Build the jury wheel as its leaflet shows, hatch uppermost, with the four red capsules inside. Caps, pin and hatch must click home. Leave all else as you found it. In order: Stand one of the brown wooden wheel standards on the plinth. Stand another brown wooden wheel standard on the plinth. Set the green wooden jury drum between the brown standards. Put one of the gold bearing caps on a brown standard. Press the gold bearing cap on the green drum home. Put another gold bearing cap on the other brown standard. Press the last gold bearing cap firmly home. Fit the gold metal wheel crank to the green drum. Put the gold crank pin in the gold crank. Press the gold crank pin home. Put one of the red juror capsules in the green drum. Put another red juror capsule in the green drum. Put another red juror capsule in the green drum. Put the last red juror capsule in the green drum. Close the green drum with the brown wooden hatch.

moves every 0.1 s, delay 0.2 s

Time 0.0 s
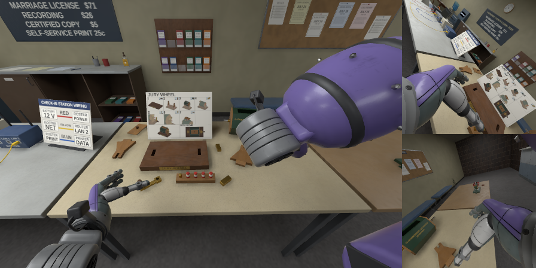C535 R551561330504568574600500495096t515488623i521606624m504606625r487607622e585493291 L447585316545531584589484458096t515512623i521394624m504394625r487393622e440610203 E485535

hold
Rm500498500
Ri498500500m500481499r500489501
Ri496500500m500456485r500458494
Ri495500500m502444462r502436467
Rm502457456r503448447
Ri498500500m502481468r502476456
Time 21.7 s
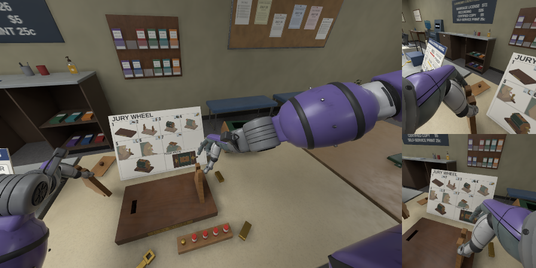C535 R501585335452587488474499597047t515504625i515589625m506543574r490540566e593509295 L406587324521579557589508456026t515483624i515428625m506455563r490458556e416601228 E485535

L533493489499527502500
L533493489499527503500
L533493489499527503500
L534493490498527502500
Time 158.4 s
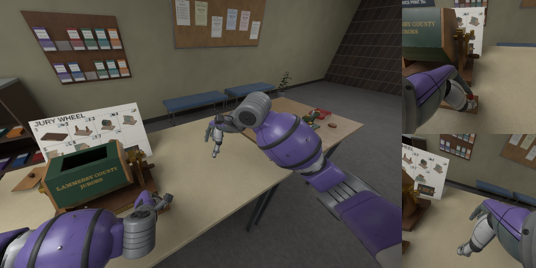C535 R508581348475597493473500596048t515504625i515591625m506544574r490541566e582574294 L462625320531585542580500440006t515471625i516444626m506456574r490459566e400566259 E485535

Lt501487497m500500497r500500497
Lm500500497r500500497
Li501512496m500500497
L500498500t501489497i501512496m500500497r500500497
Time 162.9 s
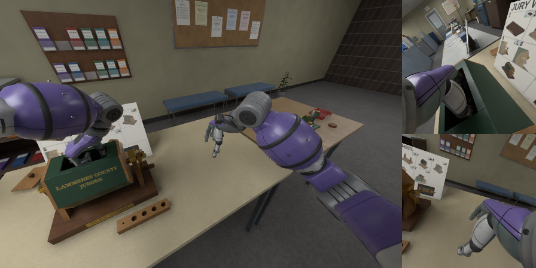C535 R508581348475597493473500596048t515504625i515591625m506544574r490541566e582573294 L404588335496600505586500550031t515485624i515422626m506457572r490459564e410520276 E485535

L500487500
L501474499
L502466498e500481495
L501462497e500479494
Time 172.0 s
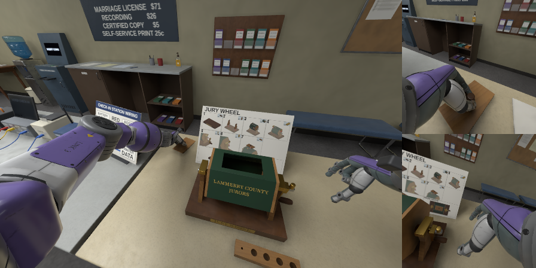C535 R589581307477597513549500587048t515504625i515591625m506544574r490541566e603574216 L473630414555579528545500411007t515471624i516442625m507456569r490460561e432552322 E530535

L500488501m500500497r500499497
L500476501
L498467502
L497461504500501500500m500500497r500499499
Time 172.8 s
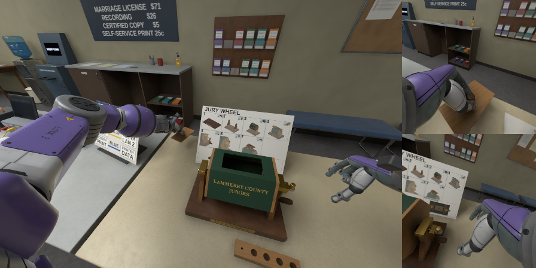C535 R589581307477597513549500587048t515504625i515591625m506544574r490541566e603574216 L472608417555579527543501410007t515471624i516442625m507456563r490458557e427539322 E530535

L496435509500507501500
L501434504501510501500
L511441490501515500500
L521449475501519500500
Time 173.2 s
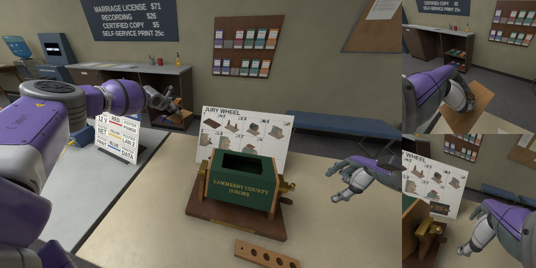C535 R589581307477597513549500587048t515504625i515591625m506544574r490541566e603574216 L470580422557579523536501407008t515471624i516442625m507455563r490457556e422530320 E530535

L531466461501522501500
L537483452501523501500e481495488
L540494447501524500500e484498490
L539499447501523500500e488501493
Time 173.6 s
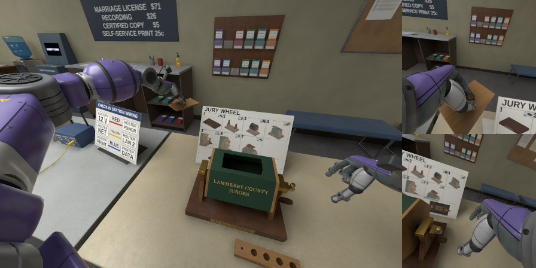C535 R589581307477597513549500587048t515504625i515591625m506544574r490541566e603574216 L482561406561579505504503400008t515471624i516442625m507455563r490457556e414525315 E530535

L540501447500523500500e492504494
L541501446500523500500e496501498
L540502446501522501500
L539504446501521501500
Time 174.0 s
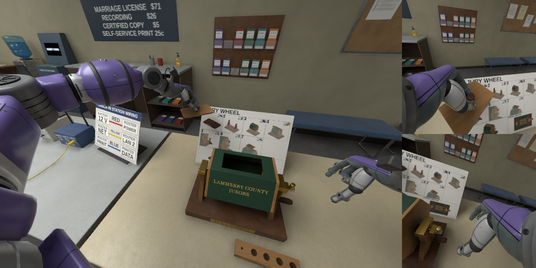C535 R589581307477597513549500587048t515504625i515591625m506544574r490541566e603574216 L497560386560579489475505403008t515471624i516442625m507455563r490457556e410525313 E530535

L538505444500520500500
L537507443500518500500
L534509443500515500500e506498504
L533511441500513500500e508496505
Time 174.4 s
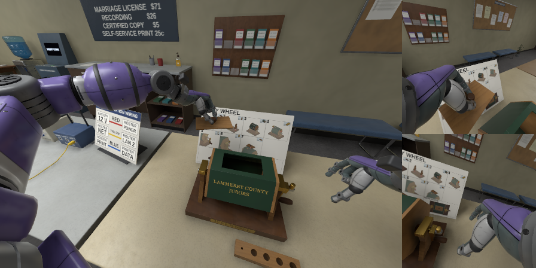C535 R589581307477597513549500587048t515504625i515591625m506544574r490541566e603574216 L512562362553580473448506415008t515471624i516442625m507455563r490457556e411525313 E530535

L529513441500511500500e509497505
L525515444500509500500e511497506
L520511456500506500500e510498505
L514508469499504500500e509500505
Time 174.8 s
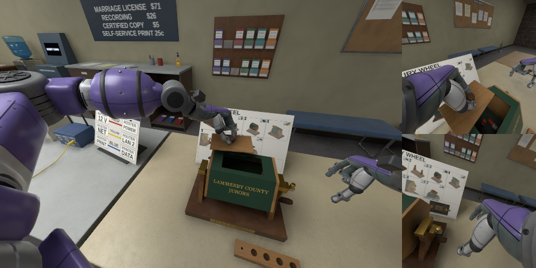C535 R589581307477597513549500587048t515504625i515591625m506544574r490541566e603574217 L526567334547581464433506426008t515471624i516442625m507455563r490457556e415524316 E530535

L507504484
hold
L500500500
hold
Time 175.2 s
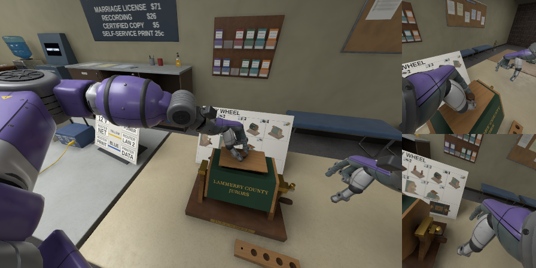C535 R589581307477597513549500587048t515504625i515591625m506544574r490541566e603574216 L530570326545581462430506429008t515471624i516442625m507455563r490457556e417524317 E530535

hold
L501502501499501501500
L502504501499502502500
L503505501499502502500
L503505501498502502500
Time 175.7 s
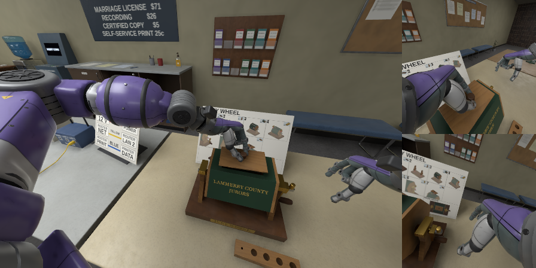C535 R589581307477597513549500587048t515504625i515591625m506544574r490541566e603574216 L530570326545580461430505429008t515471624i516442625m507455563r490457556e417524317 E530535

L502506501
L501506501
L500506501
L500505500t502486496i502512496
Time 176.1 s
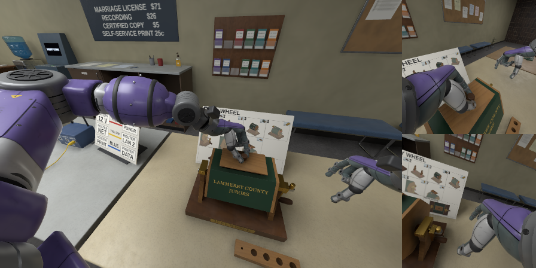C535 R589581307477597513549500587048t515504625i515591625m506544574r490541566e603574216 L531572326542581458428502431008t515471624i516442625m507455563r490457556e420524319 E530535

L500503500
L500499500
L500498500
hold
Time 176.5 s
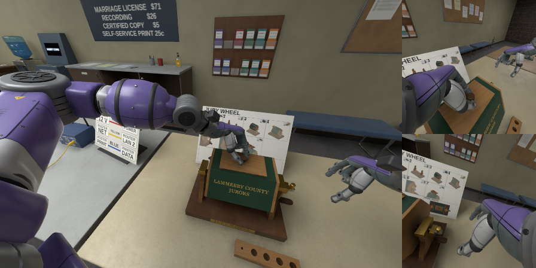C535 R589581307477597513549500587048t515504625i515591625m506544574r490541566e603574216 L531574326542581458428502431008t515471624i516442625m507455563r490457556e420525319 E530535

hold
hold
hold
L500503500
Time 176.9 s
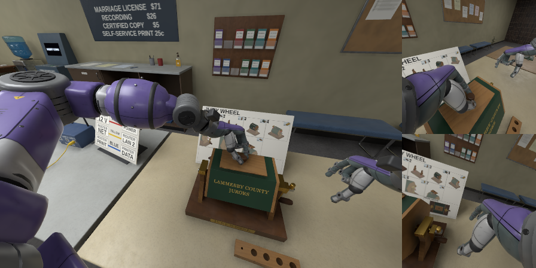C535 R589581307477597513549500587048t515504625i515591625m506544574r490541566e603574216 L531574326542581458428502431008t515471624i516441625m507455563r490457556e420525319 E530535

L500506500
L501507500
L500510500
L500513500
L500515500t500487497i502513496
